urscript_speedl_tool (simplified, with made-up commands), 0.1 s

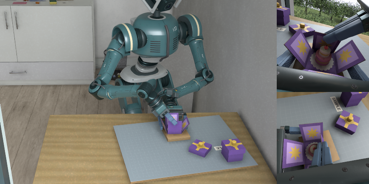R 190 968 1536, 68 73 -11, 9 -23 -97, 0. L 194 1008 1560, 8 25 -96, -100 -1 -9, 110. Base. Camera 1054, 1 47 88, 100 -2 0

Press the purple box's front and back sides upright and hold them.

right: speedl(in_tool([0.000, 0.000, 0.000, 0.00, 0.00, 0.00]), a=5)
right: rq_move(255)
left: speedl(in_tool([0.020, -0.003, 0.042, 0.00, 0.00, 0.00]), a=5)
left: rq_move(16)
set_base([0.000, 0.000, 0.00])
